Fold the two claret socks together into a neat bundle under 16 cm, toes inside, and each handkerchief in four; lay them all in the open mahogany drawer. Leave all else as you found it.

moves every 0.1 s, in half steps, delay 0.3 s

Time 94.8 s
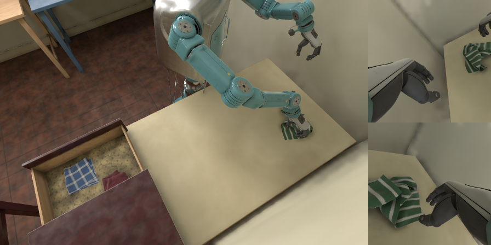C562 R630737358500600500575500434039t515519625i521574626m504574625e545659365 L647692443500600500414500552035t515478625i521429626m504428625e608678519

R500526500
R500516500
hold
hold
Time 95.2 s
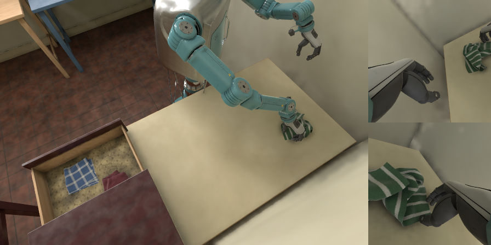C562 R630748359501600500575500434039t515519625i521574626m504574625e547665370 L647692443500600500414500552035t515478625i521429626m504428625e608678519

hold
Rt500506500i500494500m500495500
hold
Ri500494500m500495500
Rt501505500i500494500m500495500
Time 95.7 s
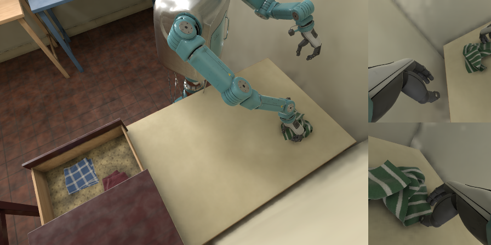C562 R630748359501600500575500434039t515519624i521574626m504574625e547665370 L647692443500600500414500552035t515478625i521429626m504428625e608678519

R497512499t501505500i500494500m500495500
Rt501505500i500494500m500495500
R497510499t501506500i500494500m500495500
R497510499501500502500t501506500i500494500m500495500
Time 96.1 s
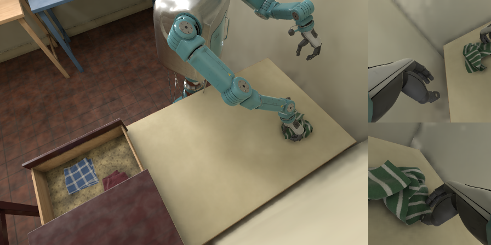C562 R630748359501600500575500434028t514523625i521566626m504567625e547665370 L646692443500600500414500552035t515478625i521429626m504428625e608678519

Rt500506500i500494500m500495500
Rt500506500i500494500m500495500
Rt500506500i500494500m500495500
R498512501t500506499i500493499m500495500
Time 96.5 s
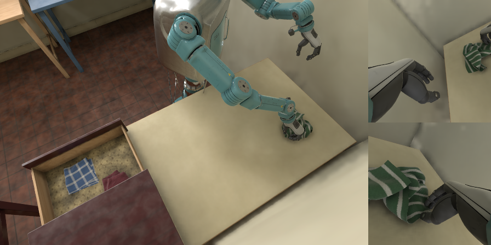C562 R630748359500600501575500434015t515529625i521558626m504560625e547665370 L647692443500600500414500552035t515478625i521429626m504428625e608678519

Rt500507500i500493499m500495500
Rt500506500i500494499m500495500
R497510499t501503500m500495500
Rt501500499m500495500
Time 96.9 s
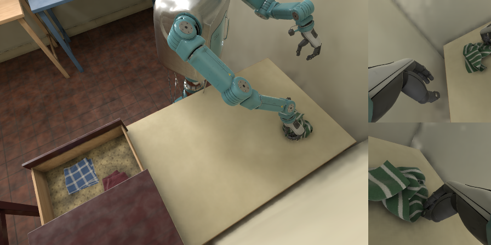C562 R630748359500600501575500434004t515534625i521551626m504555625e547665370 L646692443500600500414500552035t515478625i521429626m504428625e608678519

R497510499t501506498i500498499m500499499
Rt501512497i499495498m500498498
Rt502518495i499493497m501497498
Rt502519494i499492497m501495498
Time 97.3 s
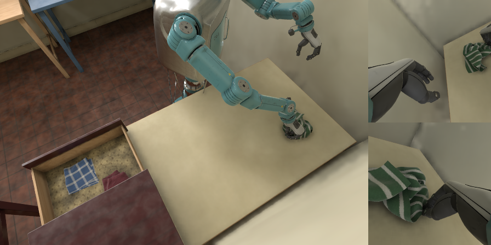C562 R630748359500600501575501434000t515536625i521545624m504549626e547665370 L647692443500600500414500552035t515478625i521429626m504428625e608678519

R497510499
Rm500495497
R497510499501500502500
hold
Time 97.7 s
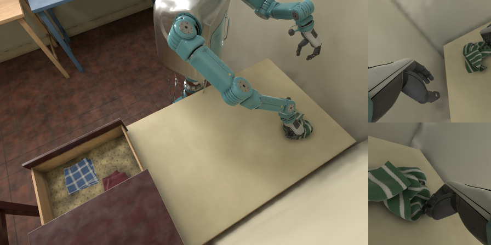C562 R630748359500600501575500434000t514539624i522545624m505550625e547665370 L646692443500600500414500552035t515478625i521429626m504428625e608678519

hold
hold
hold
R495494504 Lt500499500i500501500m500501500
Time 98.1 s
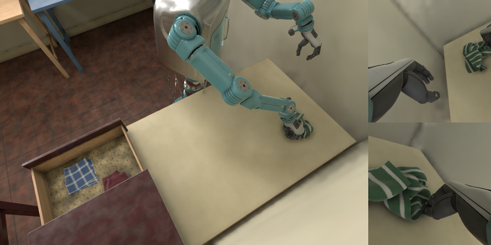C562 R630748359500600501575501434000t514539624i523544624m504551625e547665370 L646692443500600500414500552035t515478625i521429626m504428625e608678519

R493476509
R493442516
R491416525 Lm500501500
R489402532497502499500e486448460 L496500506496498502500
R486400536497504499500e493446468 L494502511493496503500
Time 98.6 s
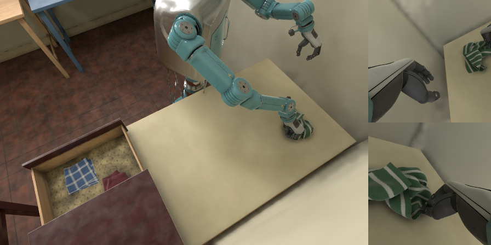C562 R629742361499600501575501434000t514539624i523544624m504551625e545662366 L647692443500600500414500552033t515477625i521430626m504429625e608678519

R485404543494508496500 L488506522483492505500
R481408549489512494500 L482506531475490508500
R481410553488514492500 L476506538470488510500
R481410553488516492500e517462506 L476506542468486511500
